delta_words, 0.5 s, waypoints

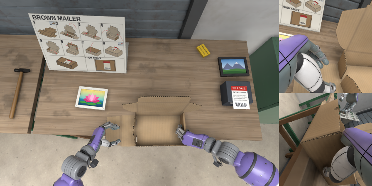R 211 914 93, -17 79 59, -98 -19 -1, 4, tips 7 41 121, 20 58 124, 4 61 124, -12 63 121. L -100 848 72, 73 67 12, 16 0 -99, 42, tips 15 -18 125, 21 -75 126, 4 -76 125, -12 -76 122. Base. Camera 1784, 0 95 30, 100 0 0

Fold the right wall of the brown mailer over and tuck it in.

R up 4 near 1 tipaway 0 open 11t502490501i499508500m500507500r500507500 L right 0 close 1t500500500i500500499m500501500r500500500 B501500500
